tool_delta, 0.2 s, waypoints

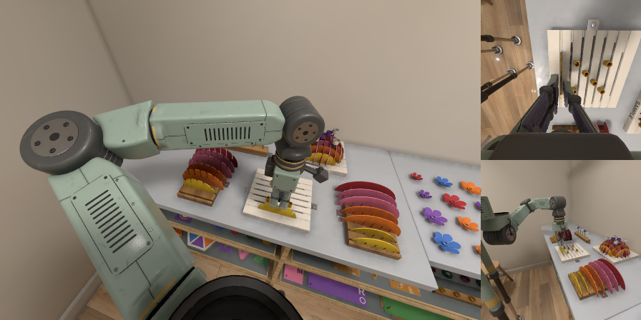R 104 429 287, 0 100 0, 30 0 95, 8. Base. Camera 513, 0 70 72, 100 0 0

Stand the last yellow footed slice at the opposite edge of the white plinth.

R522501468500500500501 B500500500
